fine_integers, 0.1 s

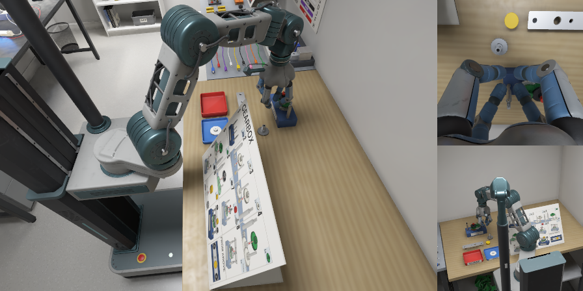R 587 140 983, 0 0 -100, 70 71 0, 23, tips 0 -22 157, 21 0 157, 0 21 157, -21 0 156. Base. Camera 372 -467 1553, 1 61 -80, 99 -9 -5
58749,14028,98293,11967,29036,23,2310,0,-2152,15697,2104,0,15670,0,2058,15684,-2100,0,15648,0,0,0

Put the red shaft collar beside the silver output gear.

61541,17008,99583,11970,29046,-26,2522,0,-2209,15801,2264,0,15772,0,2224,15790,-2261,0,15751,10,1,0
